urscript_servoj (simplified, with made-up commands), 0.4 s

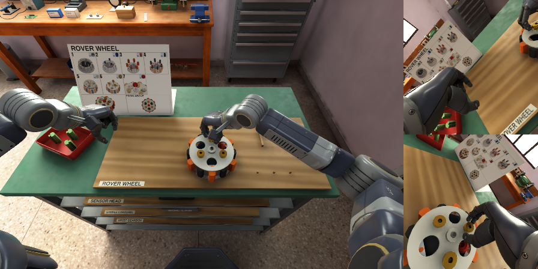R joints 34 59 -81 93 51 -63 14, 518 -35 97, 0 1 -100, 75 66 0, 30, tips 15 24 125, 24 68 125, 7 69 126, -10 40 65, -21 39 58. L joints 79 83 -90 109 72 -57 18, 474 295 174, 0 0 -100, -96 26 0, 23, tips 15 -20 125, 15 -73 126, 7 -44 74, -10 -40 66, -21 -39 60. Torso joints 605. Base. Head 0 52. Camera 109 1 639, 61 0 -79, 0 -100 0
right: servoj([0.5998, 1.0270, -1.4163, 1.6224, 0.8903, -1.0935, 0.2375])
right: rq_move(176)
right: set_thumb([0.015, 0.024, 0.125])
right: set_index([0.024, 0.068, 0.125])
right: set_middle([0.007, 0.069, 0.126])
right: set_ring([-0.010, 0.040, 0.065])
right: set_little([-0.021, 0.039, 0.058])
left: servoj([1.3808, 1.4399, -1.5678, 1.9094, 1.2587, -0.9942, 0.3096])
left: rq_move(193)
left: set_thumb([0.015, -0.020, 0.125])
left: set_index([0.015, -0.073, 0.126])
left: set_middle([0.007, -0.044, 0.074])
left: set_ring([-0.010, -0.040, 0.066])
left: set_little([-0.021, -0.039, 0.060])
set_torso([0.605])
set_base([0.000, 0.000, 0.0000])
set_head([0.0015, 0.9074])

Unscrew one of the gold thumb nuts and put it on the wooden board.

right: servoj([0.3326, 0.9467, -1.3398, 1.6436, 0.3294, -1.5917, 1.2157])
right: rq_move(177)
right: set_ring([-0.010, 0.040, 0.066])
right: set_little([-0.021, 0.040, 0.059])
left: servoj([1.3803, 1.4410, -1.5663, 1.9085, 1.2608, -0.9951, 0.3090])
left: set_index([0.014, -0.073, 0.126])
left: set_middle([0.006, -0.043, 0.074])
set_torso([0.604])
set_base([0.000, 0.000, 0.0004])
set_head([0.0028, 0.9068])
